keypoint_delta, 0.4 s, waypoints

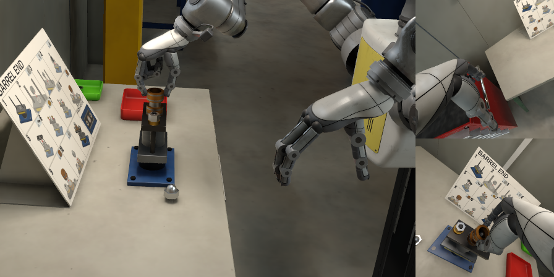R -78 546 1333, 0 100 0, -100 0 -5, 20, tips 14 25 134, 16 75 135, 7 47 70, -11 45 62. L 203 431 796, 0 100 0, 99 0 13, 104, tips 9 10 133, 25 -112 135, 7 -113 135, -11 -113 131. Base. Camera 750, 4 44 90, 100 -8 0

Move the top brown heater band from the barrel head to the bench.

R492472528485501501515501501t500513497i502487497m500501498r500501499 L501500500 B500500500
